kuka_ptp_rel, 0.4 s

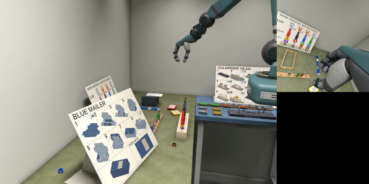R joints 15 -2 132 11 8, 492 -94 1199, 6 7 -100, 94 -35 3, 28, tips 15 25 124, 24 68 125, 6 69 125. Torso joints 778. Base. Camera 182 1156 1339, 40 -88 -25, -91 -41 0

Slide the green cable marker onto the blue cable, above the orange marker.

PTP_REL {A1 0.11, A2 -0.17, A3 0.15, A4 -0.04, A5 -0.08}
SET_base({forward 102.0, left 0.1, turn_left 0.12})
